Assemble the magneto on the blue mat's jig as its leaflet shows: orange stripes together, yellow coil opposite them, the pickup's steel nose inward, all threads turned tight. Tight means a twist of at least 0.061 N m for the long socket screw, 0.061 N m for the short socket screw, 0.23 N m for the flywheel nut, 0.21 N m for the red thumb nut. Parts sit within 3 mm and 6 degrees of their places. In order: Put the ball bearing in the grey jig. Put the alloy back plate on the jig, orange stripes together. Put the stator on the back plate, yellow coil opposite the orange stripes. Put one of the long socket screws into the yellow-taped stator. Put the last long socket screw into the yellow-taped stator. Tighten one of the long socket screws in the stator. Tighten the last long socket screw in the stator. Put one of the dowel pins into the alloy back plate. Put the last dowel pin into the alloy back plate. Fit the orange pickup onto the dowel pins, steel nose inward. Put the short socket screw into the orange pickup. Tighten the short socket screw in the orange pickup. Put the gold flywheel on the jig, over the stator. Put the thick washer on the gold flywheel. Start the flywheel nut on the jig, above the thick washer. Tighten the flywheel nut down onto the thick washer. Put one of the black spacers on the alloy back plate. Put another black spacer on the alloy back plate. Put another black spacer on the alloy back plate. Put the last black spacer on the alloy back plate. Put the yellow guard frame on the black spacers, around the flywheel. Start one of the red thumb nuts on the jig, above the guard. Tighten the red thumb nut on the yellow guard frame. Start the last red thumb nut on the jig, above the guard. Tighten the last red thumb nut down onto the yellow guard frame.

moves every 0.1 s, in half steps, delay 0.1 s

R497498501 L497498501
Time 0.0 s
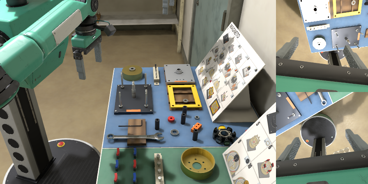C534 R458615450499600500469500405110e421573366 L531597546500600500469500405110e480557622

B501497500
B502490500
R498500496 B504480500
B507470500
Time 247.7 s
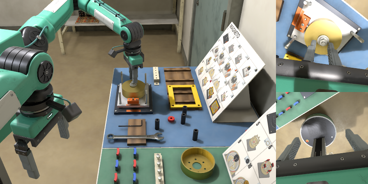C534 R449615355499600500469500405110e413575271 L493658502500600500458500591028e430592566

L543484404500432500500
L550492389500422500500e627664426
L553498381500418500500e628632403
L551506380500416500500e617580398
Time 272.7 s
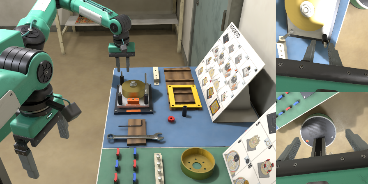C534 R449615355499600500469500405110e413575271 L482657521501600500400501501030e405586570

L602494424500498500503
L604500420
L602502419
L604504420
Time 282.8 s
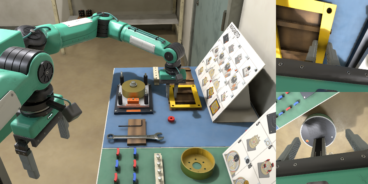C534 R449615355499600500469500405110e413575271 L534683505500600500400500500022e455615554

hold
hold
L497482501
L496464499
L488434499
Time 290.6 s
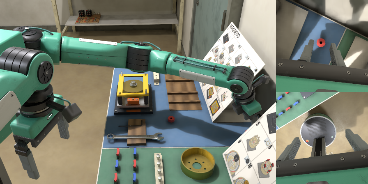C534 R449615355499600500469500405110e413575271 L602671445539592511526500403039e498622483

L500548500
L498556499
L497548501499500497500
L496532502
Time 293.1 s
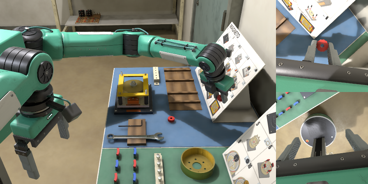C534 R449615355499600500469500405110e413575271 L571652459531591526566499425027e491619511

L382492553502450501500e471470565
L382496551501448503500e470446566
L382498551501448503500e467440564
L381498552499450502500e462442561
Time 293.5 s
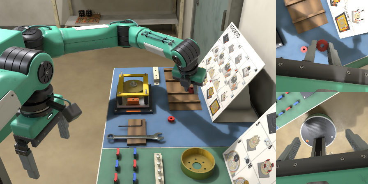C534 R449615355499600500469500405110e413575271 L545650470520591536589499454027e484613526

L381498552499450502500e457444560
L383500552499450504500e456464555
L397500546499454504500e458490549
L412498537499462502500e460500541
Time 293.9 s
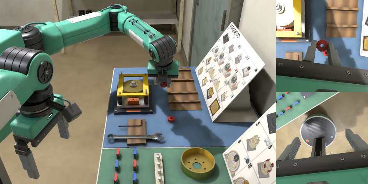C534 R449615355499600500469500405110e413575271 L517650482503591540600500494027e471602543

L436498527502474501500e472500527
L462498518502484501500
L481498507500490500500
L493498500500496500500
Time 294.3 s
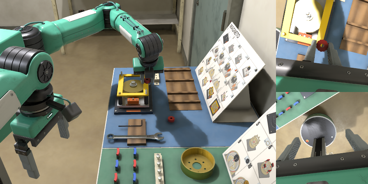C534 R449615355499600500469500405110e413575271 L505650487496591541599500511027e466602547

hold
hold
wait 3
L499498497
hold
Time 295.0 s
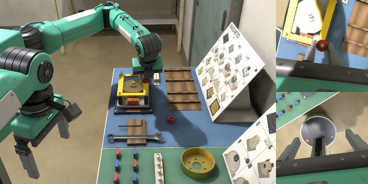C534 R449615355499600500469500405110e413575271 L505650487495591540599500512027e466602547

hold
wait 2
L498502499
L498510499
L497518498
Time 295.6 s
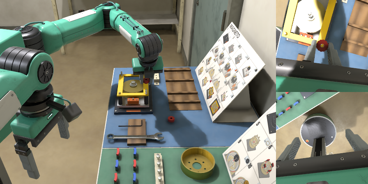C534 R449615355499600500469500405110e413575271 L505651487495591540599500512027e466602547

L497528498
L497534501
L497528501
L498518499
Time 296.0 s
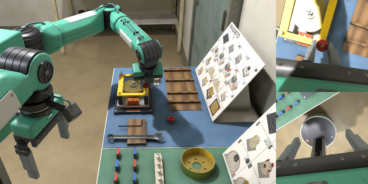C534 R449615355499600500469500405110e413575271 L505657487495591541599500512027e466604547

hold
L498500499
hold
hold
L497504501
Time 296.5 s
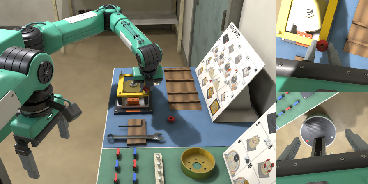C534 R449615355499600500469500405110e413575271 L505660487495591541599500512027e466604547

L498510499
L497514498
L497512498
L497506501
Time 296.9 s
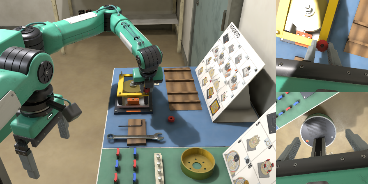C534 R449615355499600500469500405110e413575271 L505662487495591541599500512027e466605547

hold
hold
L498500499499500502510
L498500499499500502506
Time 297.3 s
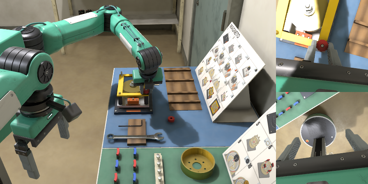C534 R449615355499600500469500405110e413575271 L505663487495591540599500512037e466605547

hold
hold
L497496501497500498500
L498498499489500498500
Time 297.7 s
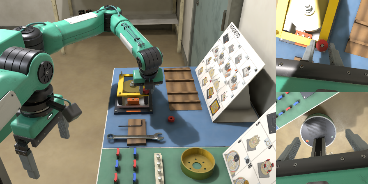C534 R449615355499600500469500405110e413575271 L505663487495592539599500512033e466605547

L498498499481500497500
L496498499471500497500
L496500499463500497500
L498500499462500496500
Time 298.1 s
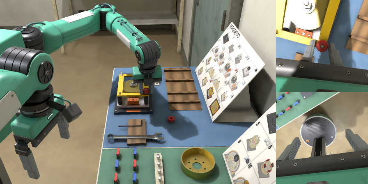C534 R449615355499600500469500405110e413575271 L505663487497597523599500512033e460605552

L498500499467500495500
L498498499476500496500
L499498497486526500467
L498498499494572501500
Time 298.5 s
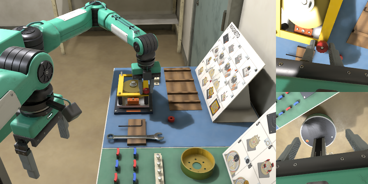C534 R449615355499600500469500405110e413575271 L505664487500600502600500509029e449604559

L498500499497604501500
L498500499500614500500
L498500499500614500500
L498500499500614500500
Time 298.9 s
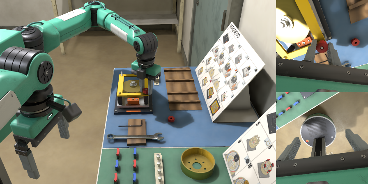C534 R449615355499600500469500405110e413575271 L505664486500600500571500429027e448604559

Re502502501 L498500499500614500500e504494498
L498500499500614500500
L498500499500614500500
L498500499500614500500
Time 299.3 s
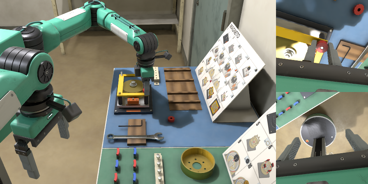C534 R449615355499600500469500405110e414575271 L505664486500600500502500400027e448603559

L498500499501614498500
L498500499501614498500
L498500499500614500500
L498500499500614500500
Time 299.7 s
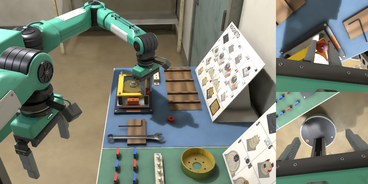C534 R449615355499600500469500405110e413575271 L505664486500600500418500442027e448604559

L498500499501614498500
Re502502501 L498500499501614498500e504494498
L498500499500614500500
L498500499500616500500
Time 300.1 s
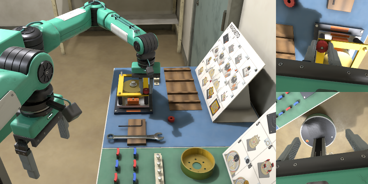C534 R449615355499600500469500405110e413575271 L505664486500600500401500515027e448604559

L498500499501616498500
L498500499501614498500
L498500499500614500500
L498500499500614500500
